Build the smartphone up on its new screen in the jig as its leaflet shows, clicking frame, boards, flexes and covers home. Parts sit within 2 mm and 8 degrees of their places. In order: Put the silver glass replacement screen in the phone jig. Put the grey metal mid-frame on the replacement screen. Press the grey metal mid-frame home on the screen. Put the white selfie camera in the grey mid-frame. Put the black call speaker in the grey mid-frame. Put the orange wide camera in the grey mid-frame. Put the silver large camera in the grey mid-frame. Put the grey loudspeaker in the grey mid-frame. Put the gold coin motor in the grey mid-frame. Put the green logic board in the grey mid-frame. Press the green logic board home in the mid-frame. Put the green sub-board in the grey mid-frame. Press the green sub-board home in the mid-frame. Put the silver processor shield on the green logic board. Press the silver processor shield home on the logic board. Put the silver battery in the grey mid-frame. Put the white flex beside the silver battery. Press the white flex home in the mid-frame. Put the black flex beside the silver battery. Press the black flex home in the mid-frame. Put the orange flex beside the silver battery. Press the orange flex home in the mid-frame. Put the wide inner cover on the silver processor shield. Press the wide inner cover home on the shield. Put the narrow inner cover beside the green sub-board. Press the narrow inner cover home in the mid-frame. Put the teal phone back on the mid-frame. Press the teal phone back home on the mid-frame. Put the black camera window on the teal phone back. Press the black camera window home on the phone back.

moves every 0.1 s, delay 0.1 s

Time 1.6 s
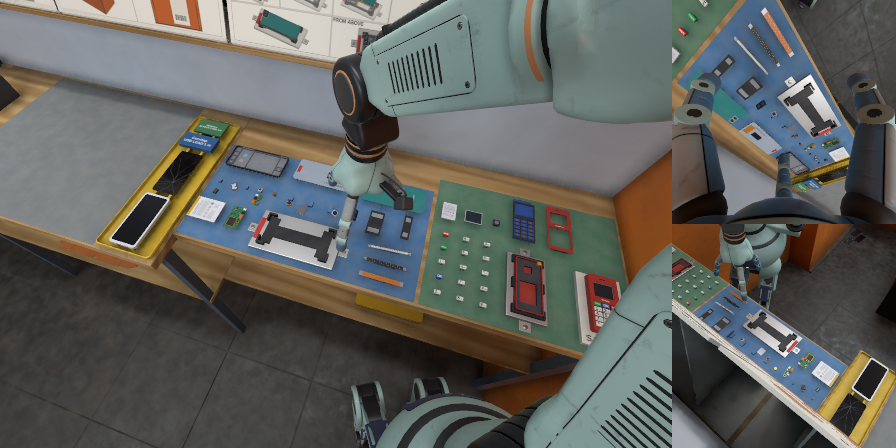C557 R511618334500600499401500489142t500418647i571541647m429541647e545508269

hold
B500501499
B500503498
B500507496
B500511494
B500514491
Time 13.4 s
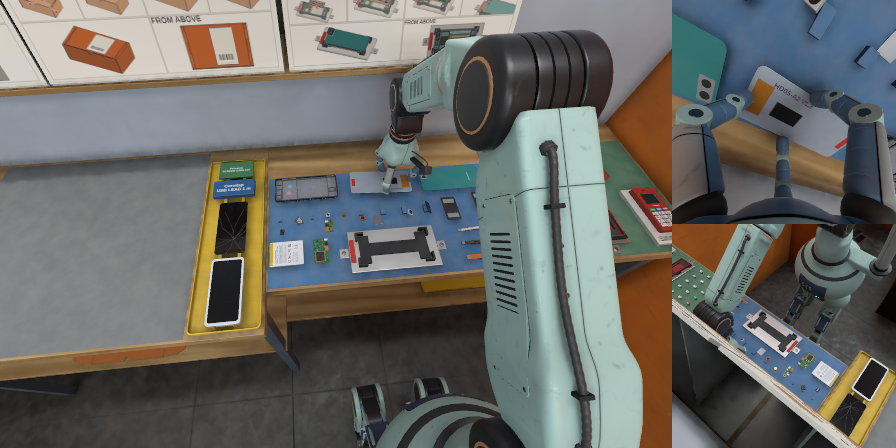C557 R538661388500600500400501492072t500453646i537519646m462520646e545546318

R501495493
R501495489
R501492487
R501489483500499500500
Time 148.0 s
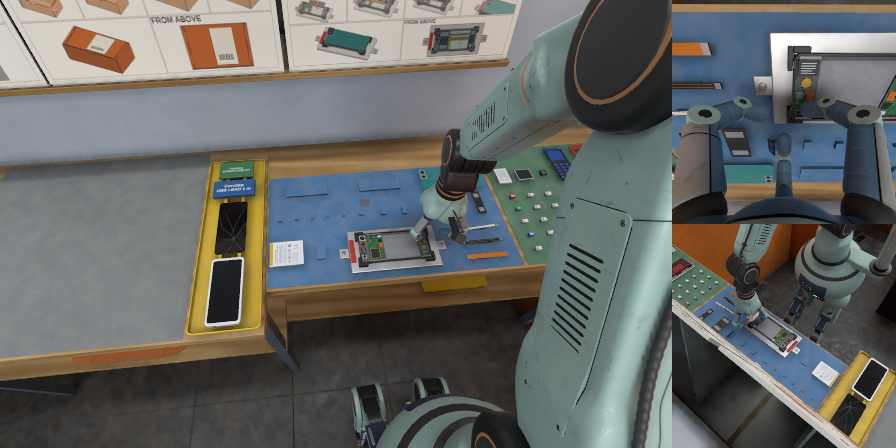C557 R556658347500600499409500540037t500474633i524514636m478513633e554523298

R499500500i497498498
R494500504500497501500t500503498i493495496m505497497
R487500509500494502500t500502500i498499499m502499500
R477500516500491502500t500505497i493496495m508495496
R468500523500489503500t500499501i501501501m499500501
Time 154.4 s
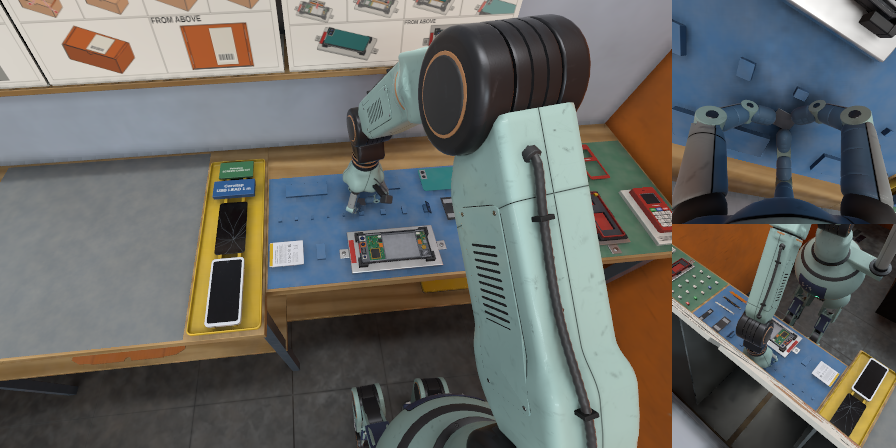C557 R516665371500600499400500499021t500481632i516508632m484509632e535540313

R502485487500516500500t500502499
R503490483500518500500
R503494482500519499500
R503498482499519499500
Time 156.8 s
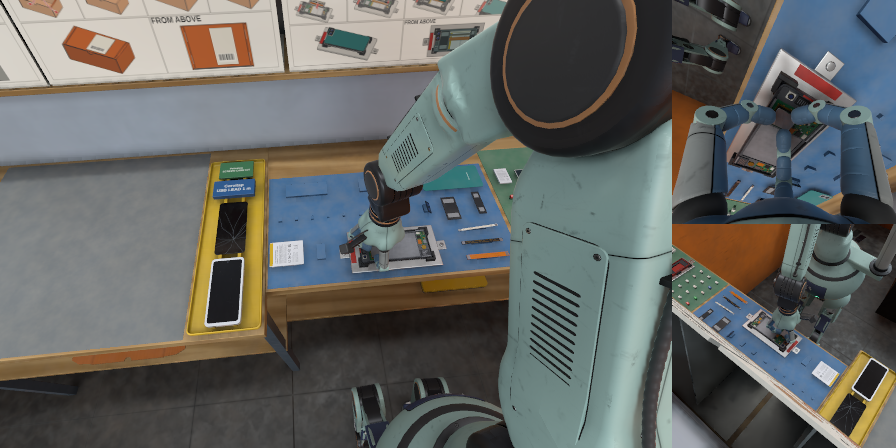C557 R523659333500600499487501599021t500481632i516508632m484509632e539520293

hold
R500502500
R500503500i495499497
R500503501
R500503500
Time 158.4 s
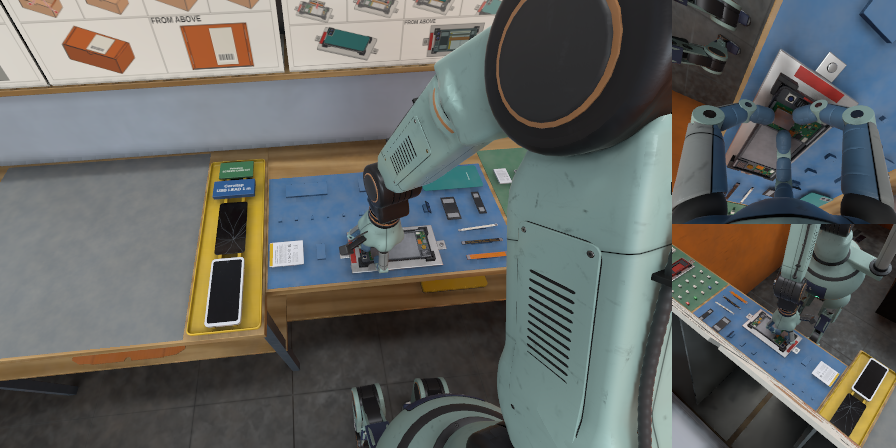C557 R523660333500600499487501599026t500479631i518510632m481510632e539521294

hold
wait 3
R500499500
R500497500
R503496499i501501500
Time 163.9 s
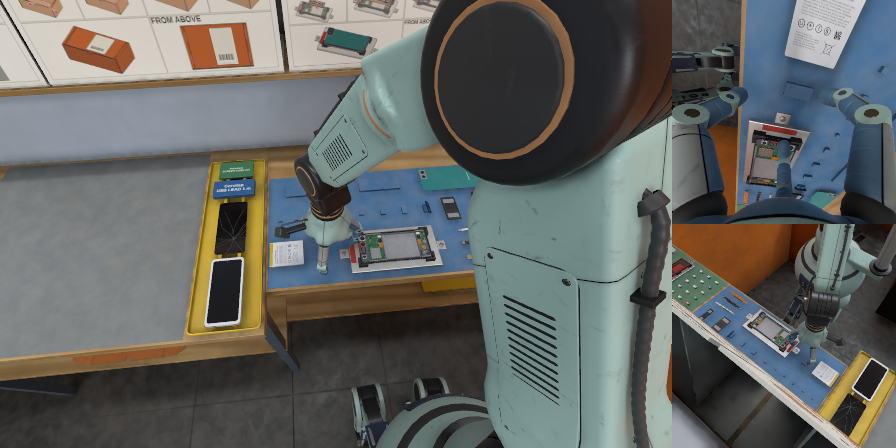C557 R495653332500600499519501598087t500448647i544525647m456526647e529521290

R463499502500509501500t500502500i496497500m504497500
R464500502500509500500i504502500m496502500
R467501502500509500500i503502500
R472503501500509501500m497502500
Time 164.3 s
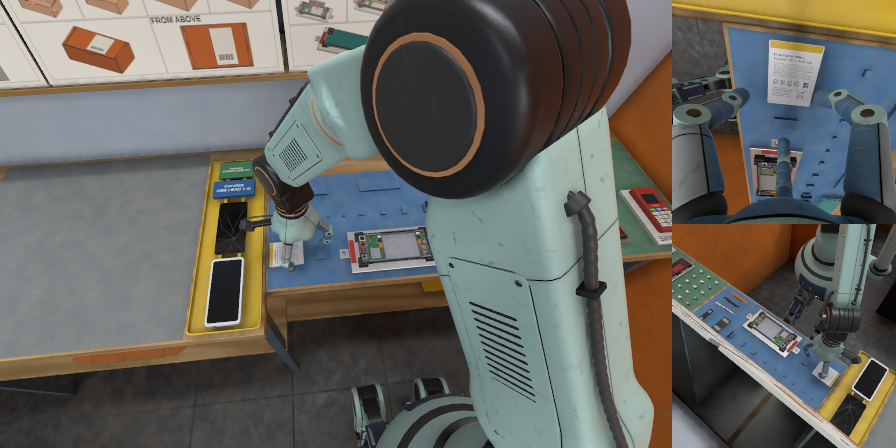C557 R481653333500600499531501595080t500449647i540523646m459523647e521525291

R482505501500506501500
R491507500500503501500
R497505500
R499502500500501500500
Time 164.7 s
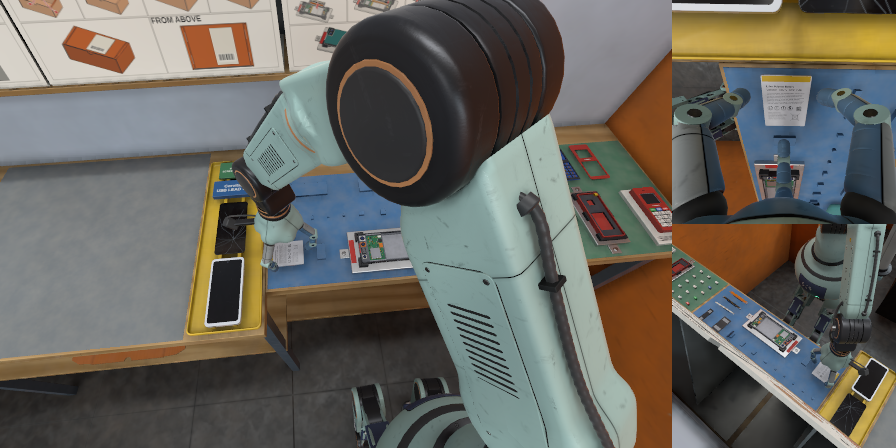C557 R472656333500600499540501592084t500450647i543525646m457525647e516529293

hold
hold
R501502501
R501505501
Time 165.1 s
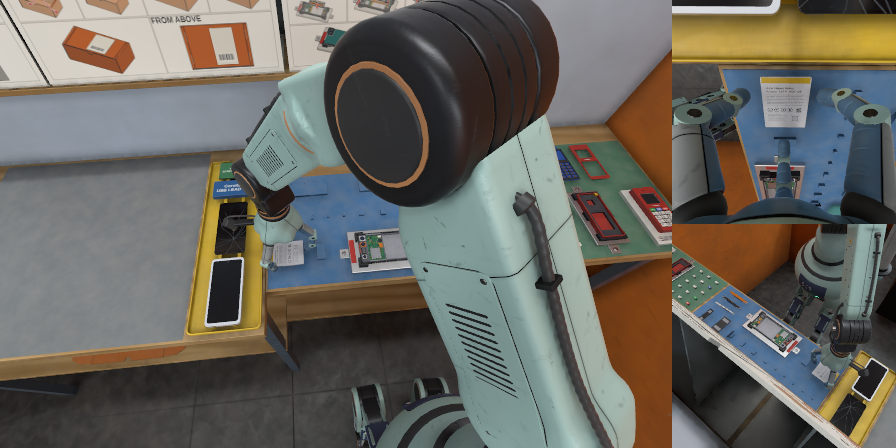C557 R472656333500600499540501592084t500450647i543525646m457525647e516529293

R500508501
R500509500501501499500
R500508500
R500506500500500500500
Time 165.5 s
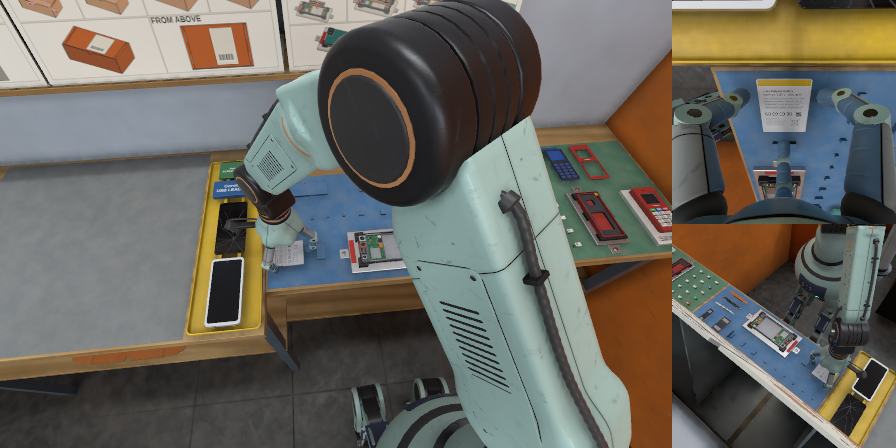C557 R473659334501600499541500591084t500450647i543525646m457525647e515531294

R500504500
R500503500
R500502500
hold
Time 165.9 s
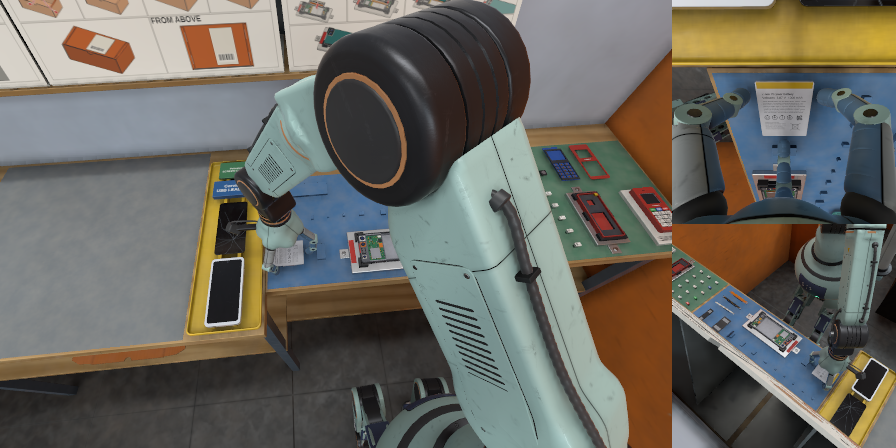C557 R473661334500600499541501591084t500450647i543525646m457525647e514532295

hold
Rt500505500i496498500m504498500
hold
Rt500505500i496497500m504498500
Rt500505500i496497500m504498500
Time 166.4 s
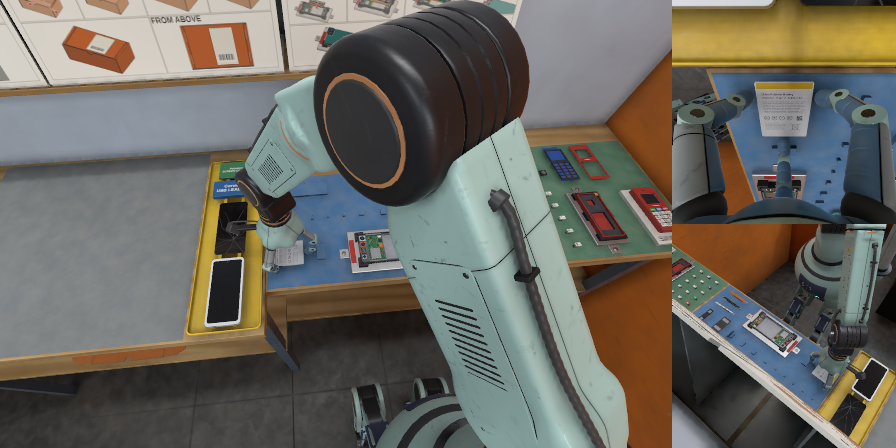C557 R473661334500600499541501591078t500453647i541524646m459524647e514532295

Rt500505500i496497500m504497500
Rt500505500i496498500m504497500
Rt500502500i499500500m504497500
Rt500503499i496498499m504498499
Rt500506498i492495498m507496498
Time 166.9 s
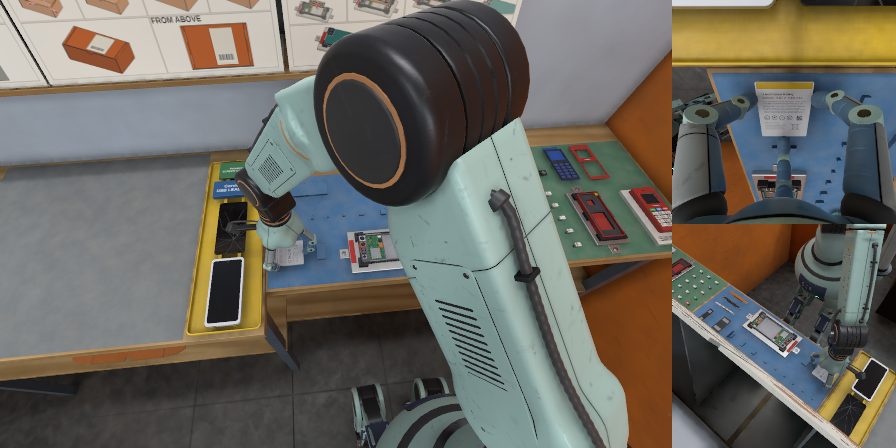C557 R473661334500600499541501591069t500458647i537521647m463521647e514532295

Rm507497499
Rt500506499i493495499m507497499
Rt500506499i494496499m507496499
Ri493496499m507496499
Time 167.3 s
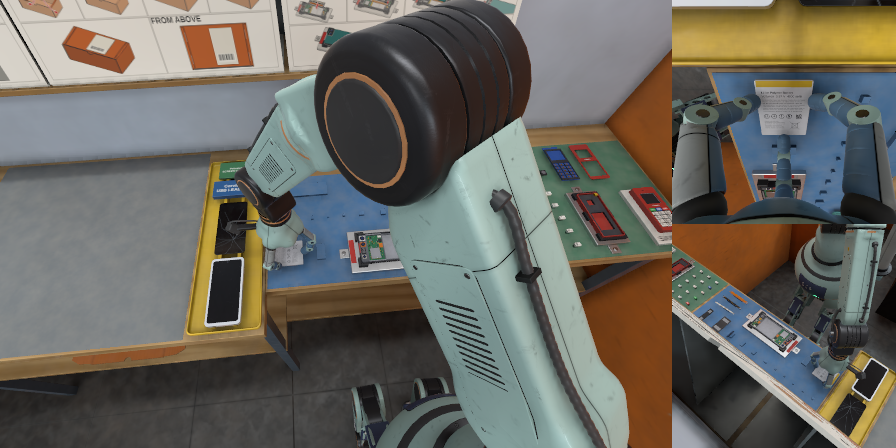C557 R472661334500600499541501591060t500463646i533519645m467519646e514532295

Rt500505499i492495499m507496499
R500501500t500506499i491495498m508496498
Rt500507499i490494498m508495498
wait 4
R501496500
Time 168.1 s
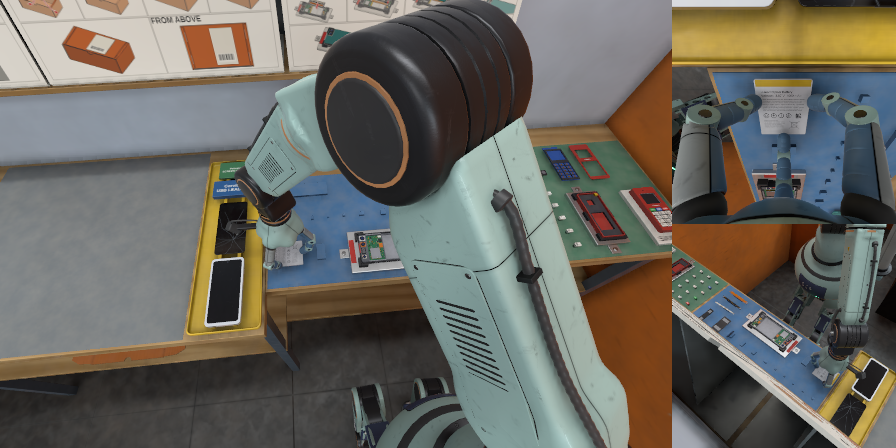C557 R473660334500600499541501591058t500463646i532519646m468518646e514531295

R504491500
R514486501
R526485502
R539490502
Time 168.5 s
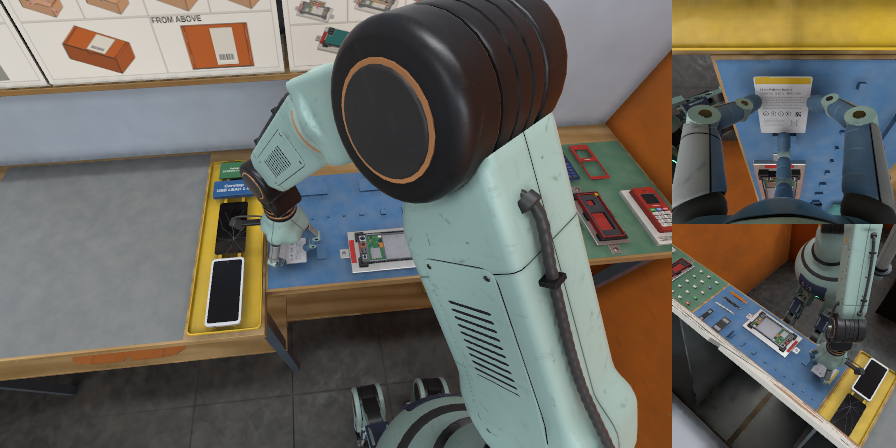C557 R475657334500600499541501591056t500463646i531520646m470517645e517529293

R549495503
R552499504
R553500504
R551500504
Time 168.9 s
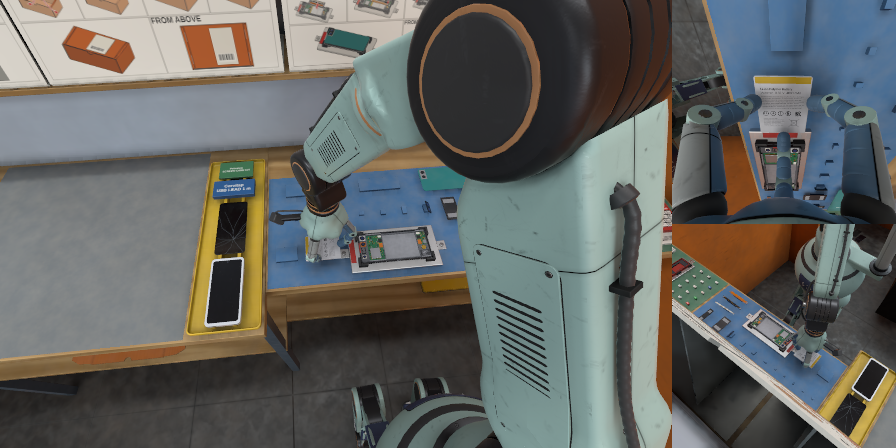C557 R495654335500600499541501591056t500463646i531520646m470517645e527523292

R552500503
R553500504
R553500504
R550500504
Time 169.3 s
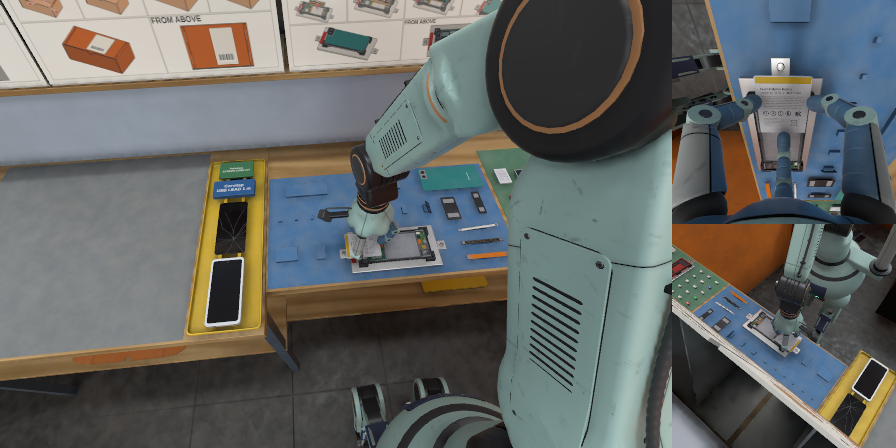C557 R520654337499600499541501591056t500463646i531520646m470517645e538520292

R547501503
R535502502
R522502502
R510502501
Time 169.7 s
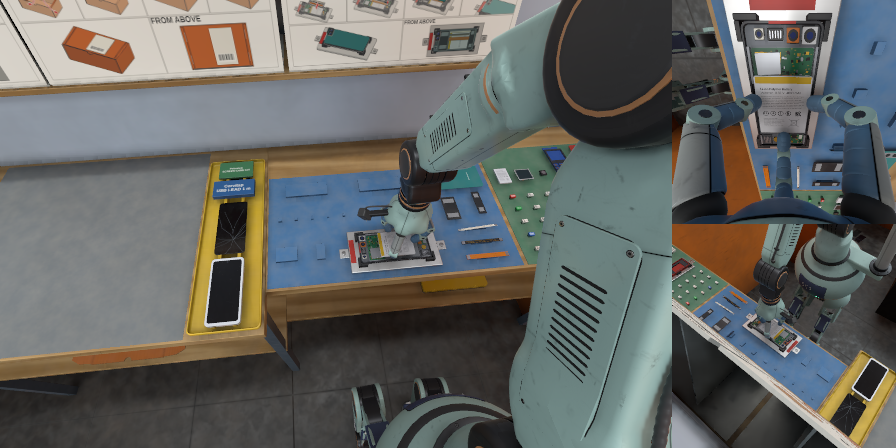C557 R536655338499600499541501591056t500463646i531520646m470517645e545519292

R503501500
hold
hold
R501501500
R503503500500499500500
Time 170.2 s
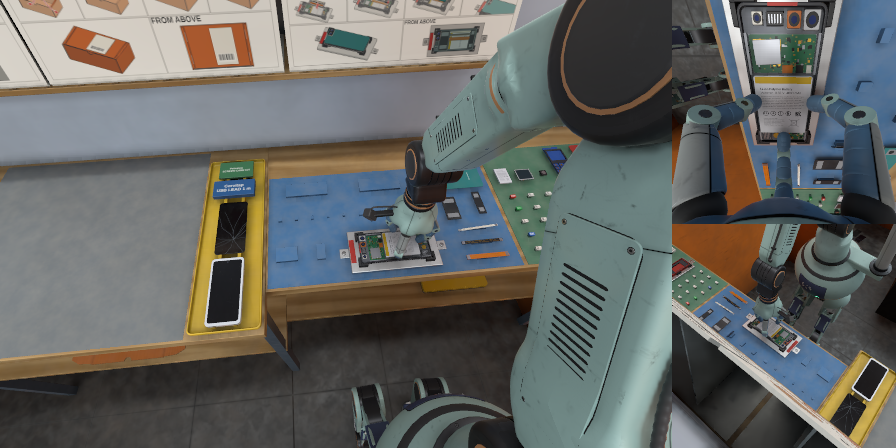C557 R539655338500600499541501591056t500463646i531520646m470517645e547519292

R502504500
hold
R500501500
hold
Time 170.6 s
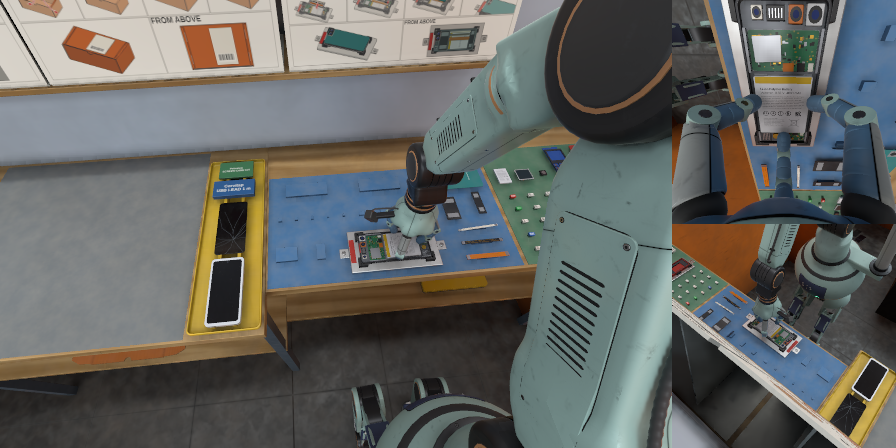C557 R540656338500600499540501592056t500463646i531520646m470517645e547520293

hold
hold
R500501499
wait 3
Rt500505499i494495498m504498499
Rt500499500i501498500m498502501
Rt500491500i508503500m490506501
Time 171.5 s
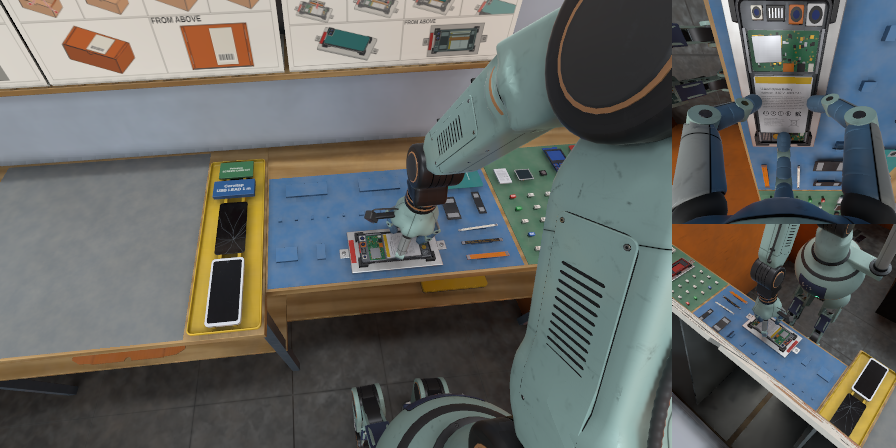C557 R540657338500600499540501592056t500463646i531520646m470517645e547519293

Rt500488500i511504500m488507501
Ri512505501
Ri511505501
Ri509504501
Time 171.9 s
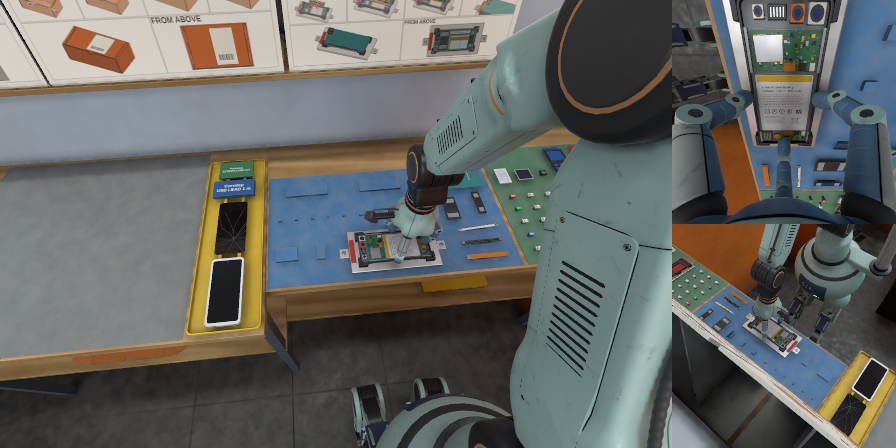C557 R540657338500600499540501592077t500452646i539522646m460523646e547519293

Ri508504500
Ri501501500
Ri497499500
R500498500i496498500
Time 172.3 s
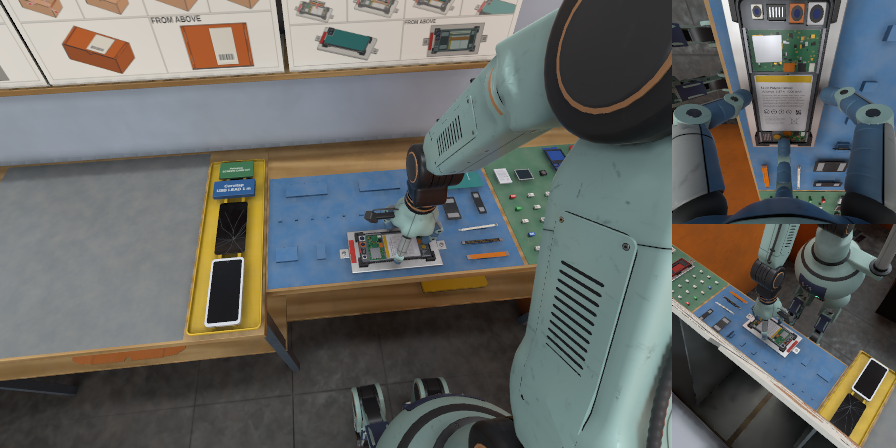C557 R540657338500600499540501592083t500451646i546526646m459524646e547520293

R500496500
R500493500
R500490500
R500490500
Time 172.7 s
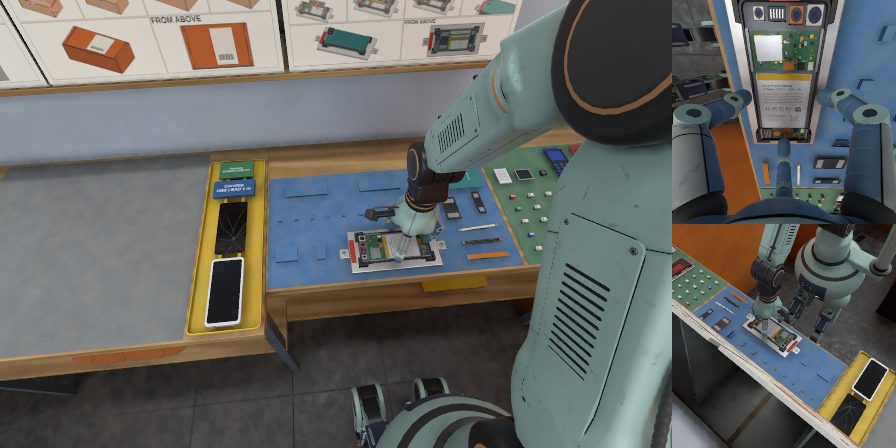C557 R540655338500600499540501592081t500451646i542525646m459524646e547519292

R500492500
R500496500
R500498500
hold
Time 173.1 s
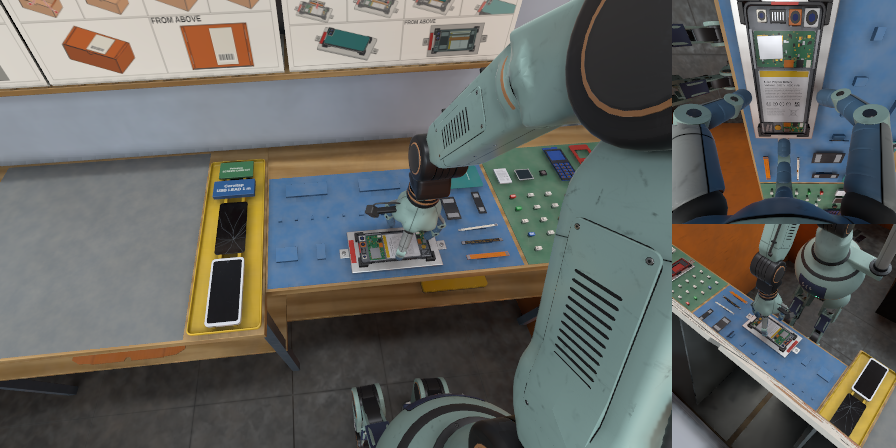C557 R540652338500600499540501592081t500451646i542524646m459524646e547517290

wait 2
Rt500498501i501501501m498501501
Rt500490503i508505502m491505502
Rt500479503i518511502m481511502
Rt500475501i524514500m475514500
Rt500479498i521512498m479512498
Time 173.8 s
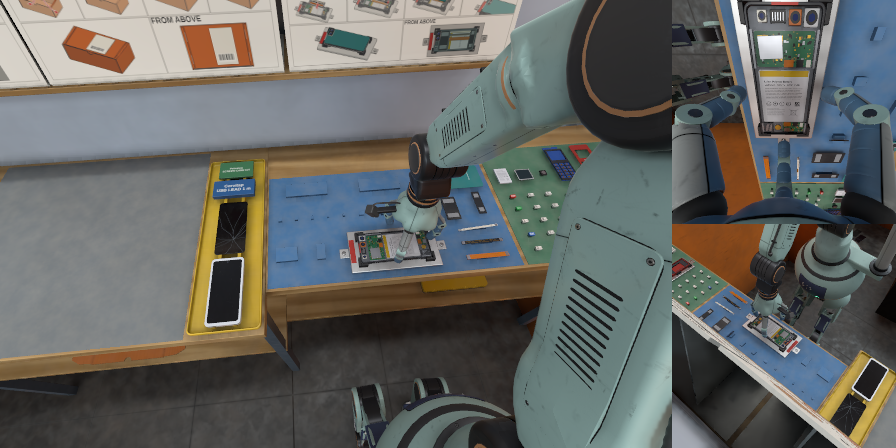C557 R540652338500600499540501592101t500441649i550529649m450529649e547517289

Rt500486497
hold
hold
Rt500499500
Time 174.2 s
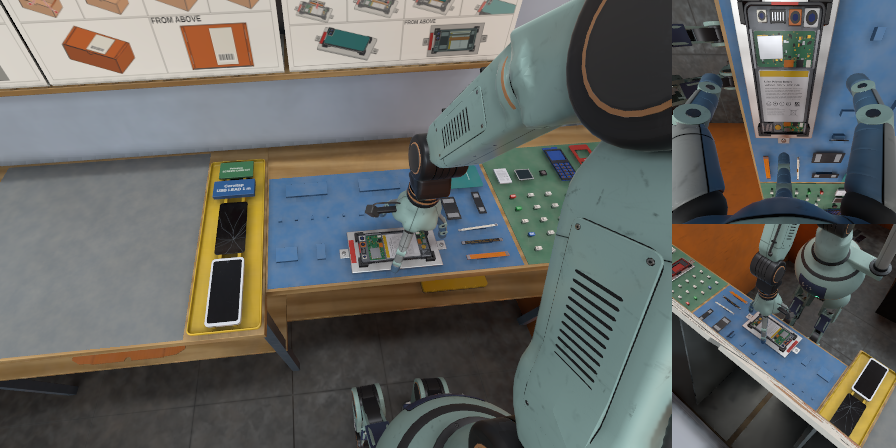C557 R540652338500600499540501592142t500418647i571541647m430541647e547517289

R501500500t500513500i490494500m510494500
R503500501
R506500502t500511499i491495499m509495499
R510500503t500507499i492495499m509495499
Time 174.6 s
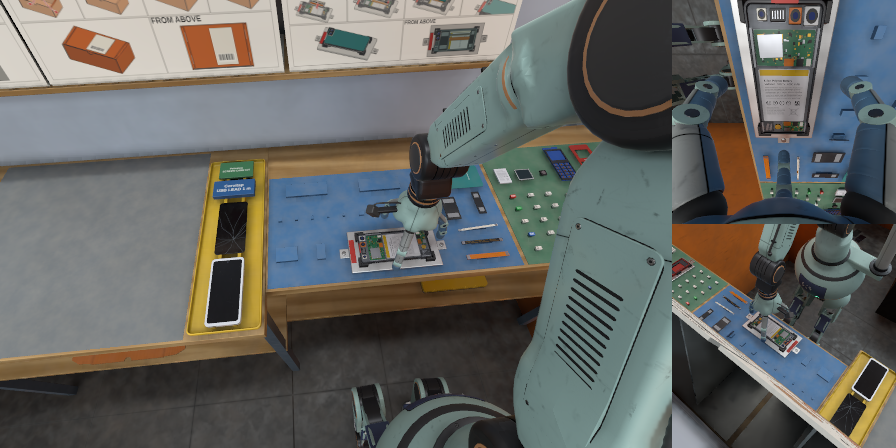C557 R541652338500600499540501592129t500428647i563536647m437536647e547517289

R512500503t500506500i491495500m510495500
R513500503500499501500t500505500i490494500m511494500
R514500504t500506500i490494500m511494500
R514500504t500507500i490494500m510494500
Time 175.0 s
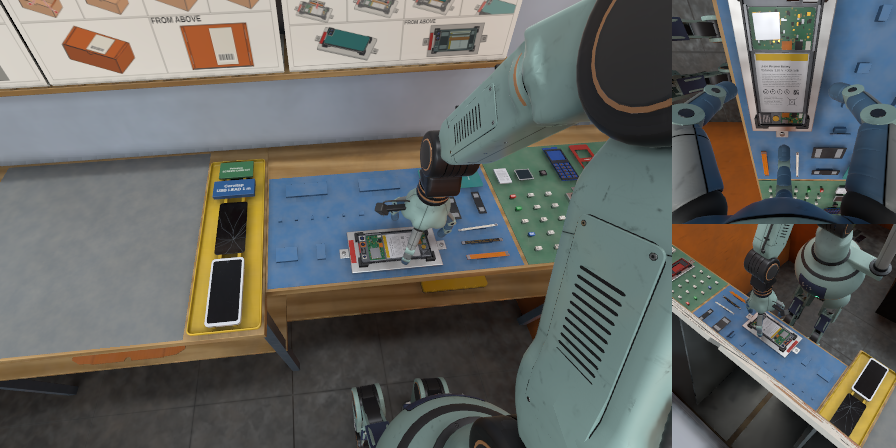C557 R545652340499600499539501592107t500436647i553531647m448530647e549517290

R514500504t500508500i490494500m510494500
R513500504t500508500i490494498m510494496
R514500504t500508500i490494494m510494492
R514500503499499500500t500509500i490494490m512493487
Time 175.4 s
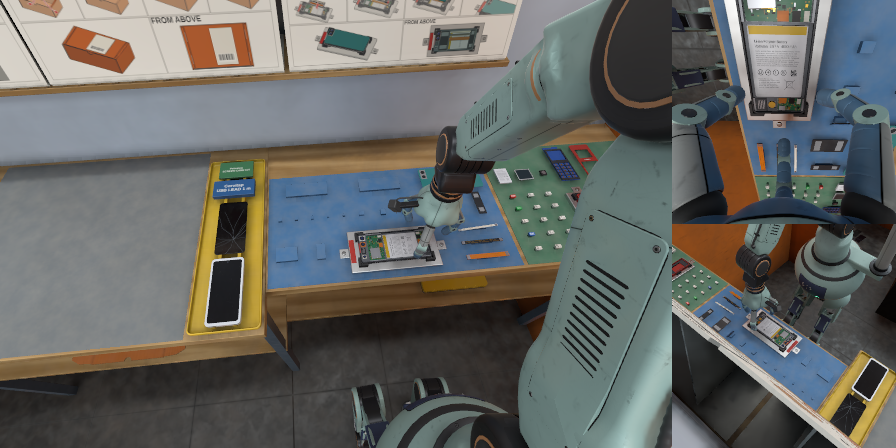C557 R551652341499600499539501592082t500445647i541524646m461523646e552518291

R514500503t500509499i489494488m511494490
R513500504t500512494i490494492m510494494
R513500504t500512490i491495496m509495498
R513500504t500512488i491495499m511493499
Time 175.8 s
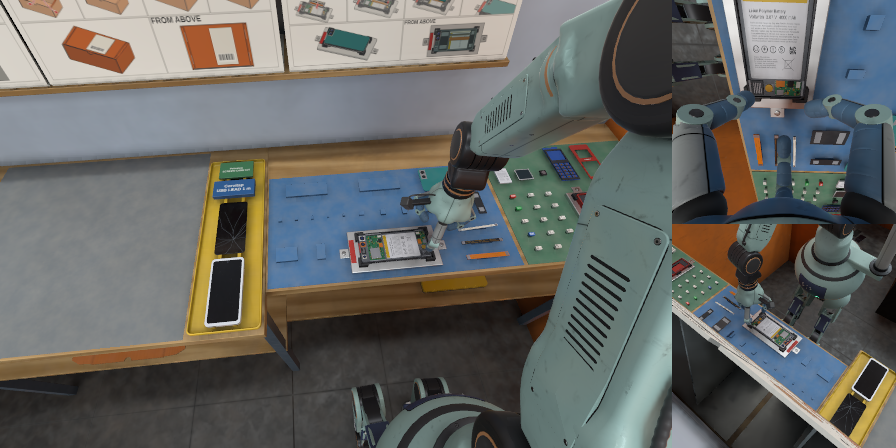C557 R557652343498600498538502592053t500457645i527516634m474515634e554519292

R514500504500500501500t500511491i489494499m507496499
R514500504500499501500t500509495i495497499
R514500503t500507499i495497500m503498500
R513501503t500505500i497498500
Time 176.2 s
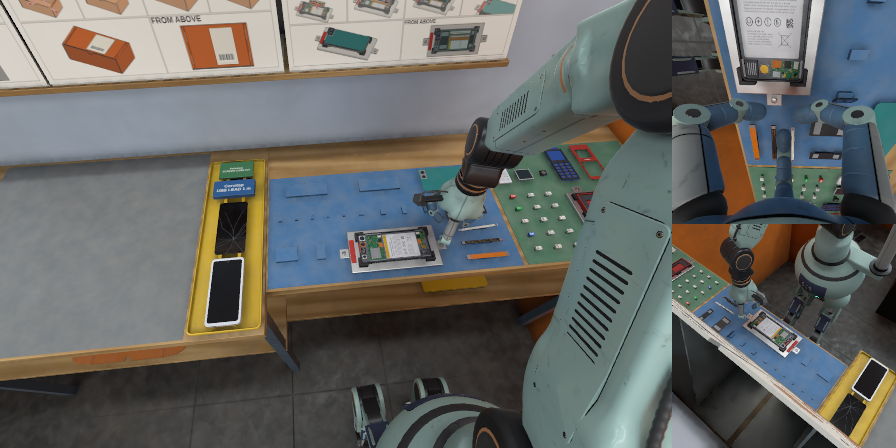C557 R562652345497600498538503592030t500471633i517510633m483510633e557519293

R513500504t500504500
R514500504t500507500
R514500504
R513500503500499500500t500505500
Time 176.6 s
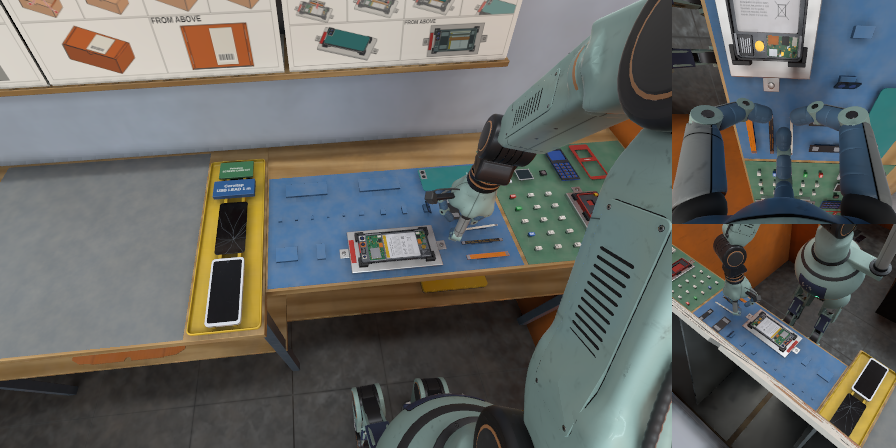C557 R569652346497600498538503593020t500478633i514508633m486508633e559520294

R513500504t500501499i498499498m503499498
R513500504t500504497i493496495m508496495
R514500504500500501500t500501500i501500500m500500501
R514500504t500501501i502501502m498501502
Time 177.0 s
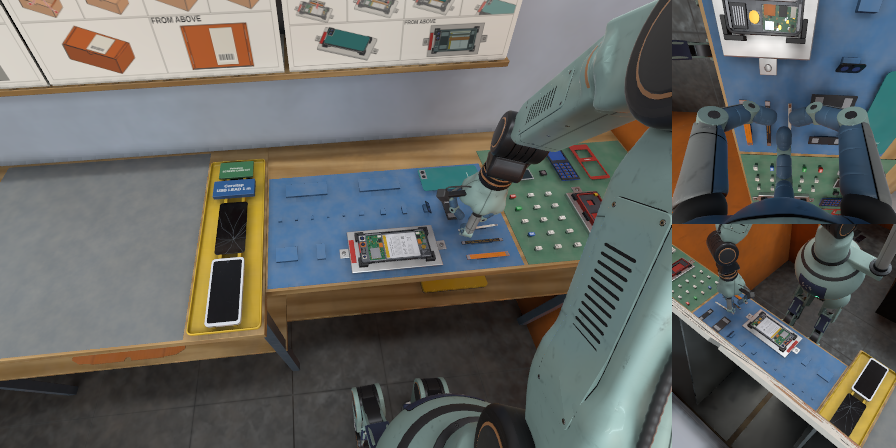C557 R574652348497600498537503593015t500483632i513507632m487507632e562521296

R514500504
R513500503
R513500503500499500500
R513500504
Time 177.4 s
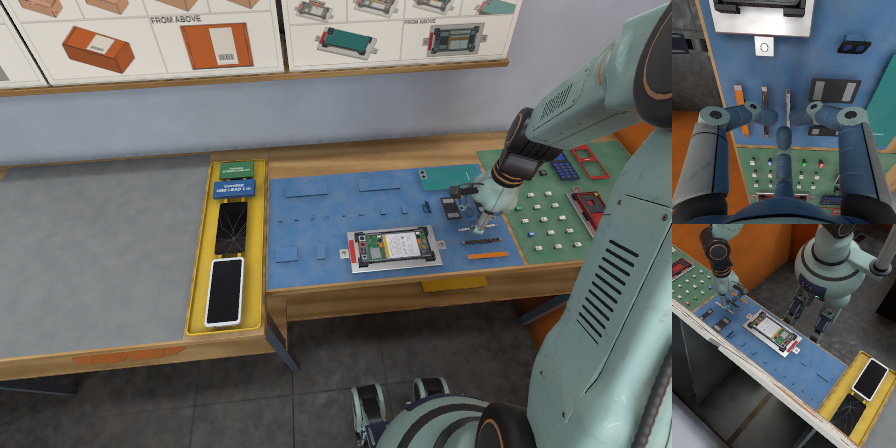C557 R580652349496600498537503593015t500484632i513507633m487508633e565523297

R513500504
R514500504
R514500503
R514500503500499500500
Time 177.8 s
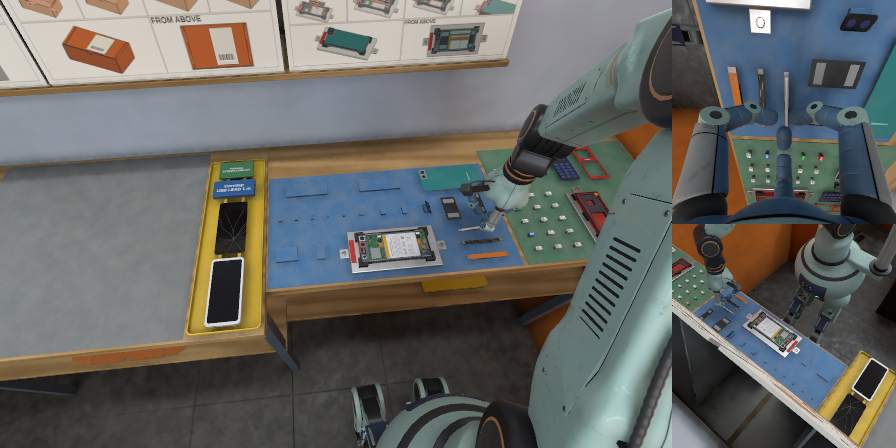C557 R586652351496600498536504593015t500484633i513508633m487508633e568524298

R513500504
R513500504
R514500504
R514501504500500501500
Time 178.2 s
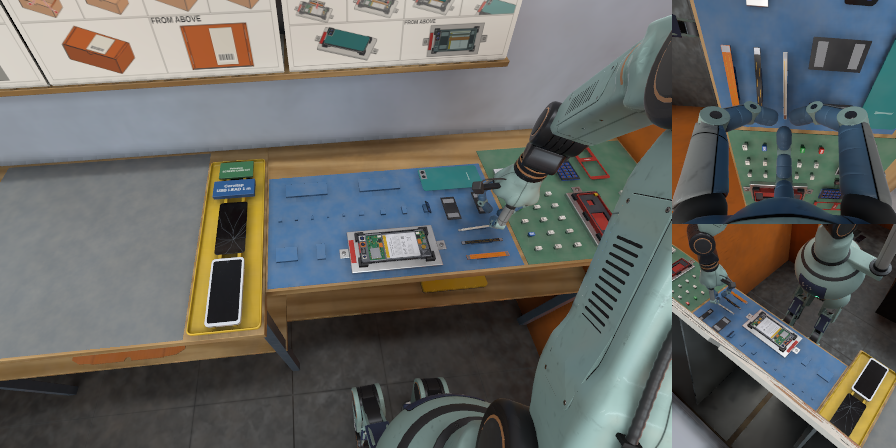C557 R592652353496600498535504594015t500484633i513508633m487508633e570526299

R512506503
R511512503
R508515502500499500500
R505514502
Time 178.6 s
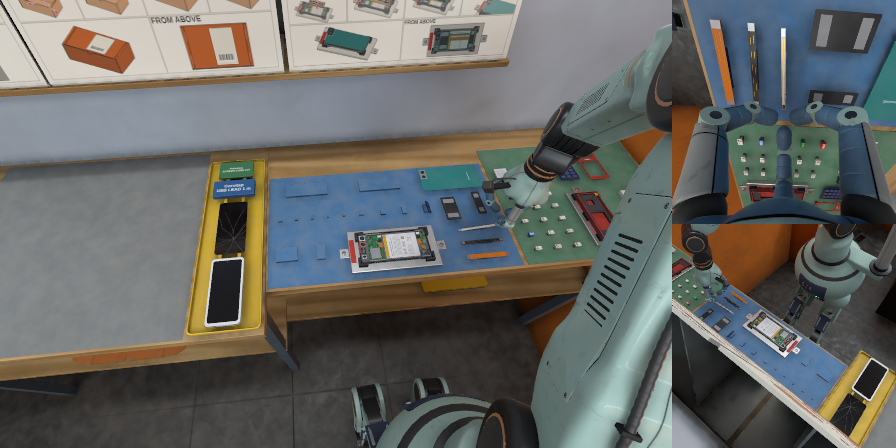C557 R598654354494600498535504594015t500484633i513508633m487508633e574529301

R502509501
R500504500
hold
hold
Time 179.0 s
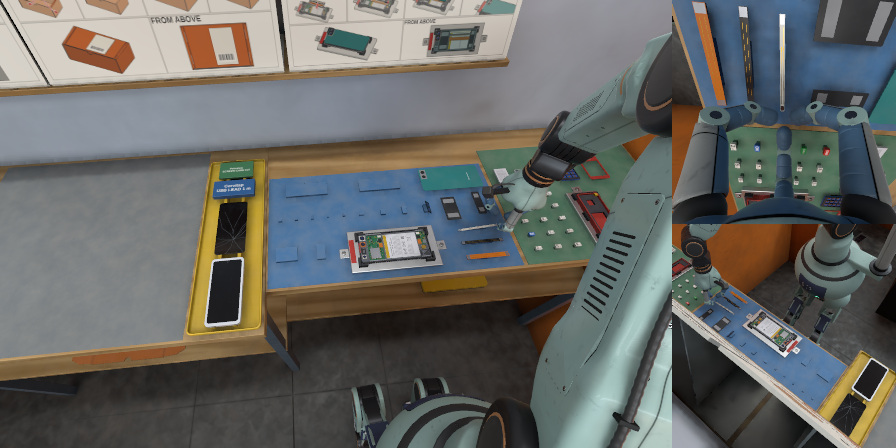C557 R599658355494600498534504594015t500484633i513508633m487508633e575531304

R500500500
R500503500
R500507499
R499509499
R499510499501501500500
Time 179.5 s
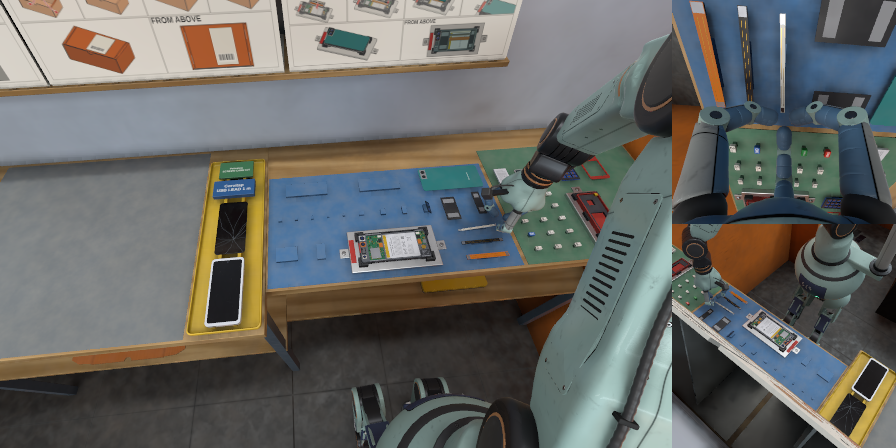C557 R599660355495600498534504594015t500484633i513508633m487508633e576532304

R499509499
R499507499
R500505500
R500504500
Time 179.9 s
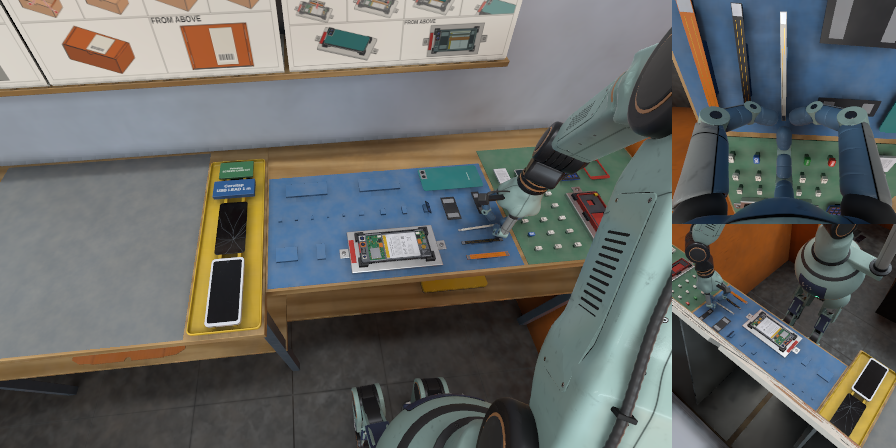C557 R598664354494600498535503594015t500484633i513508633m487508633e576533305

hold
R500501500
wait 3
Rt500505500i495498500m504497500
hold
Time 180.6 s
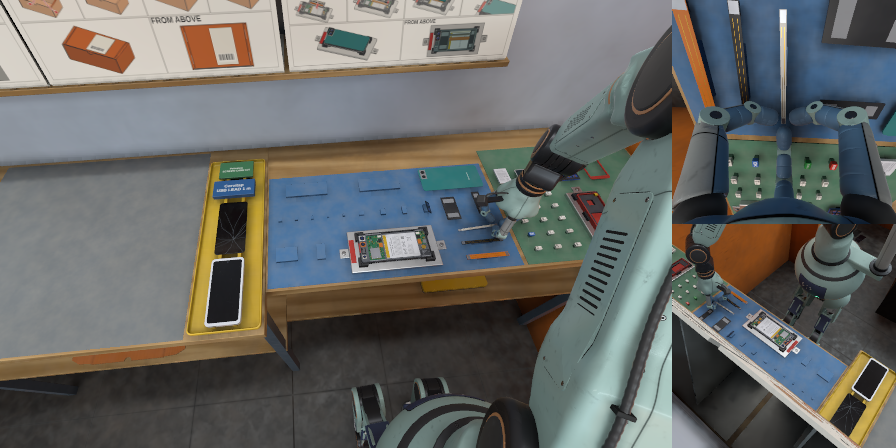C557 R598665354494600499535503594015t500484633i513508633m487508633e576534306

Rt500505500i495497500m505497500
Rt500505500i495497500m505497500
Rt500505500i495497500m505498500
Rt500501499i498498498m502499498
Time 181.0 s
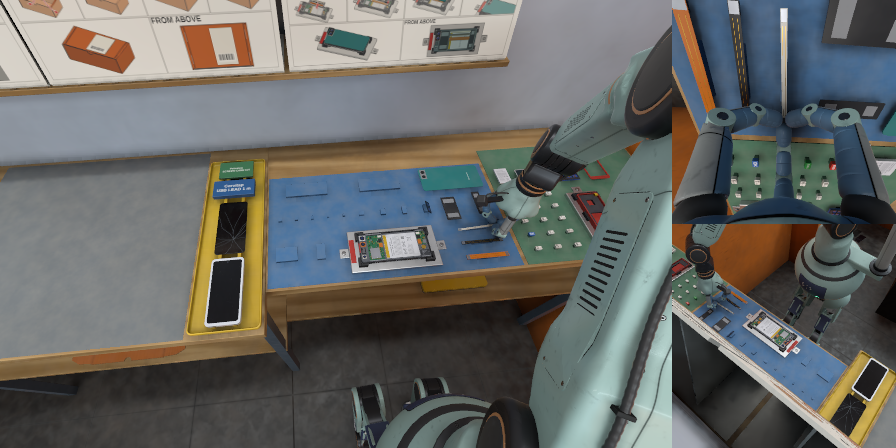C557 R598665354494600499535503594003t500490633i508505633m492505633e576534306

hold
Rm502499497
hold
hold
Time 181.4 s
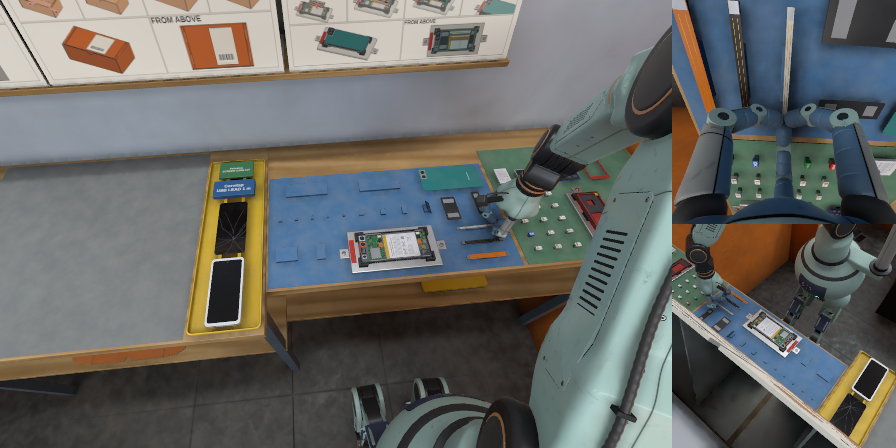C557 R598665354494600499535503594003t500490633i508505633m492504633e576534306

R498495499
R495490499
R485486497501500499500
R473485495501500498500
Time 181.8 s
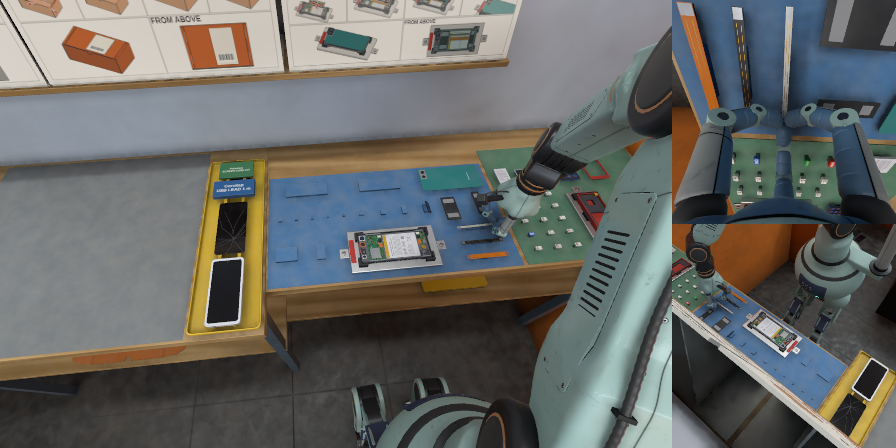C557 R597663354495600499535503594003t500490632i508505633m492504633e575533305

R461489494502501498500
R452494493502501499500
R448498491502500499500
R448500491502500499500
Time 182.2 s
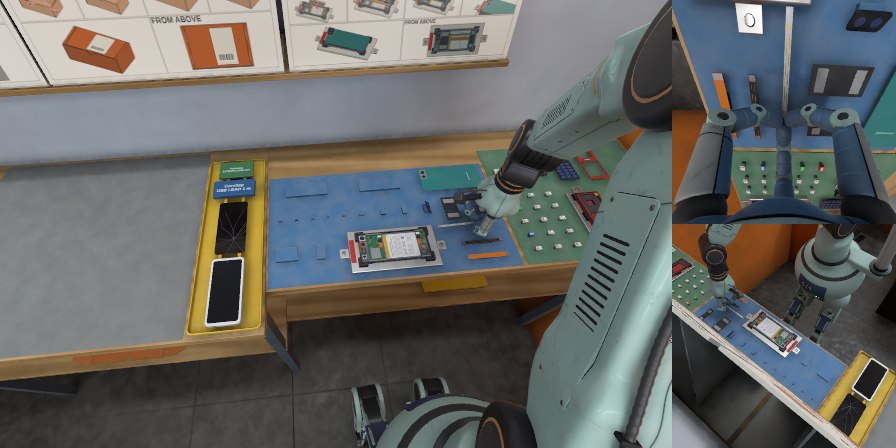C557 R582658352497600501536500593003t500490632i508505633m492504633e566526300

R450501492503501499500
R454501493503501499500
R466501494502500499500
R478501496
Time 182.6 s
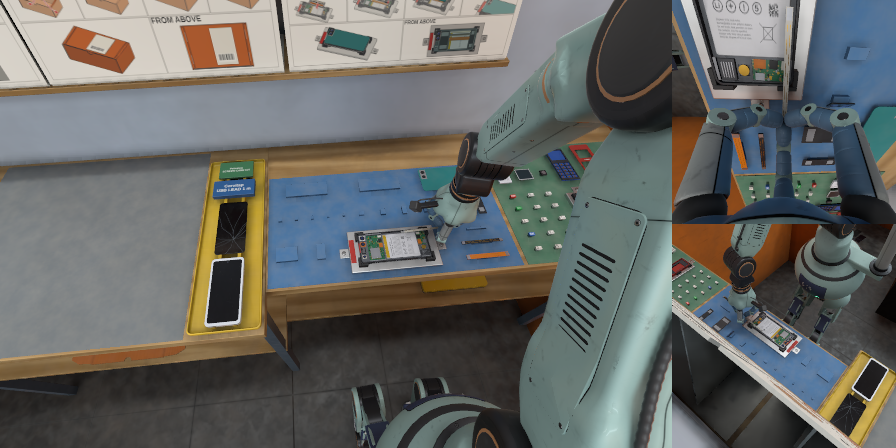C557 R560658348500600505536495593003t500490632i508505633m492504633e556522297

R489501498500500500500
R497501500
hold
hold
